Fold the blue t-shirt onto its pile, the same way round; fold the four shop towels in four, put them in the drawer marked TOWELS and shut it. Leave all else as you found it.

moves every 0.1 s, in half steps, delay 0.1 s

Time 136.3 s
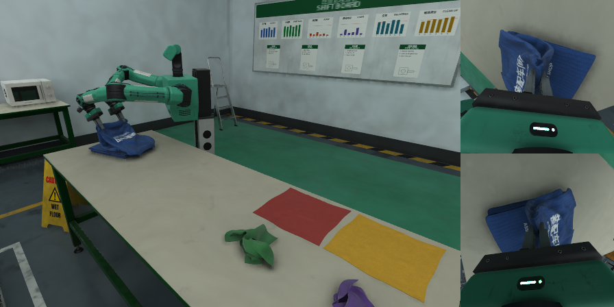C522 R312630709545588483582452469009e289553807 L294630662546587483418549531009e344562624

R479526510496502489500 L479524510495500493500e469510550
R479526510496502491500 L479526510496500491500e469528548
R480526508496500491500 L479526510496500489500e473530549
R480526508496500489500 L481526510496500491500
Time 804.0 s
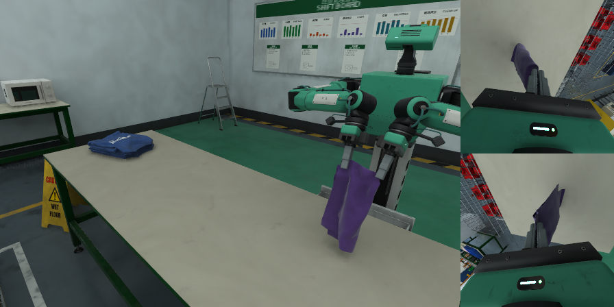C522 R596593443476589463562544565003e583557552 L615593424463590475438456435003e725564432

hold
hold
hold
hold
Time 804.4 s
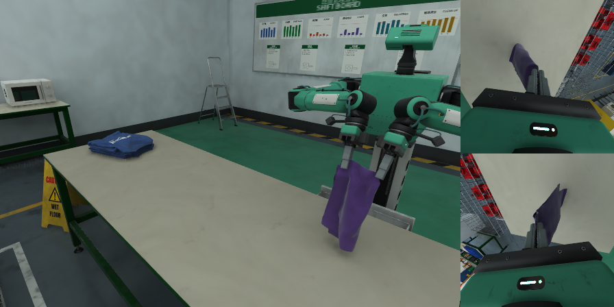C522 R596593443476589463562544565003e583557552 L615593424463590475438456435003e725564432

hold
hold
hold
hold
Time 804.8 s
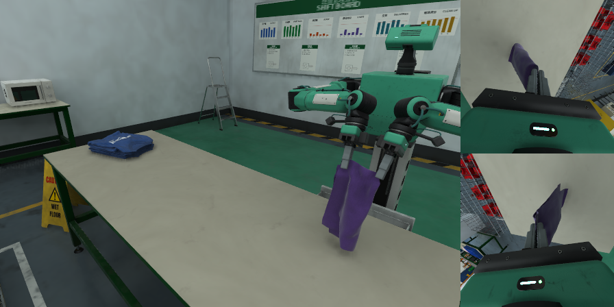C522 R596593443476589463562544565003e583557552 L615593424463590475438456435003e725564432

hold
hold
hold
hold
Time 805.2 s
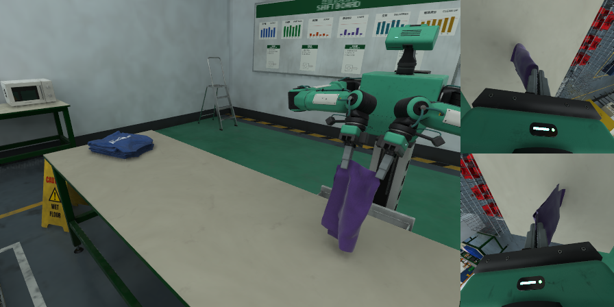C522 R596593443476589463562544565003e583557552 L615593424463590475438456435003e725564432

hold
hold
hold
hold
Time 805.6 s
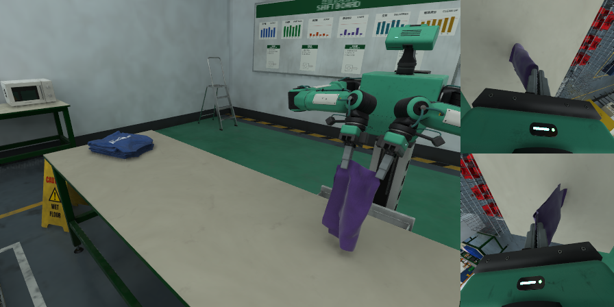C522 R596593443476589463562544565003e583557552 L615593424463590475438456435003e725564432

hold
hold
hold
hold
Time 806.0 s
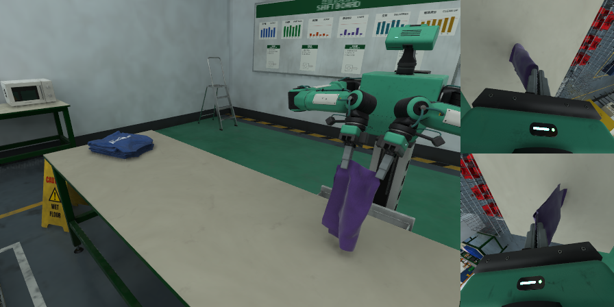C522 R596593443476589463562544565003e583557552 L615593424463590475438456435003e725564432

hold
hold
R485496487497500503500 L483498485497500503500
R465496467494500506500 L465496467494500506500
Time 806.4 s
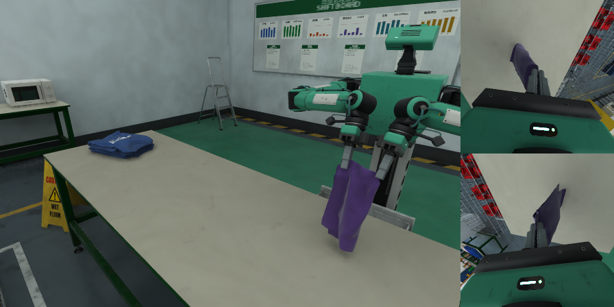C522 R595592441475589462562545565003e583557552 L614593423463589474438456435003e724564433

R450496451493500507500 L450496451493500507500
R445496445493500507500 L445496445493500507500
R446498446493500507500e534494463 L445498448493500507500e453492517
R457502461 L456502459494500506500
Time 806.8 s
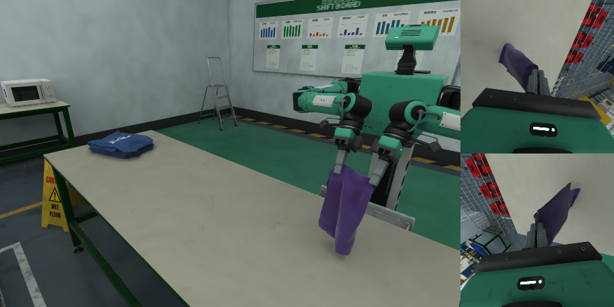C522 R584593430472586459560550563003e589556545 L603593411459587471440451437003e716563435

R498510504 L500510503
R544520549499500499500 L547520549500500500500
R569528575502500496500 L570528574503500497500
R573536580507500493500 L574536578507500493500
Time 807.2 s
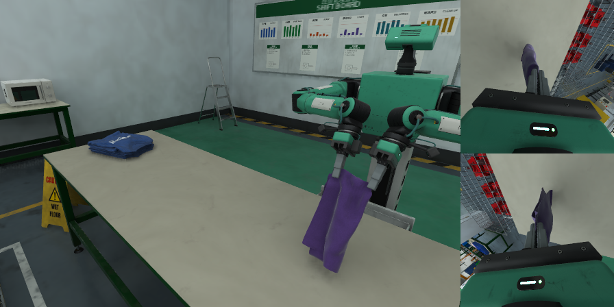C522 R589597436472586458560550562003e584559550 L608597417459586470440450437003e722566433

R570550577510500490500e478528529 L569550575510500490500
R566560572512500489500e482526525 L566558572512500489500
R563566572512500489500 L565564571512500489500e537524495
R562568571512500489500 L563566570512500489500
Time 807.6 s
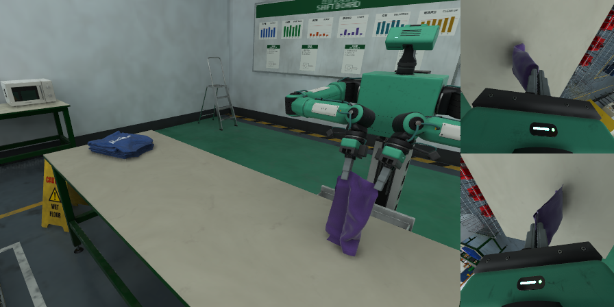C522 R603609451477590464563542565003e579565557 L622609432465591477437459434003e732572432

R562572568512500489500 L562568568510500490500
R559574565512500489500 L559574565509500489500
R556578565512500489500 L556576562510500488500
R555580564512500489500 L554578562512500489500
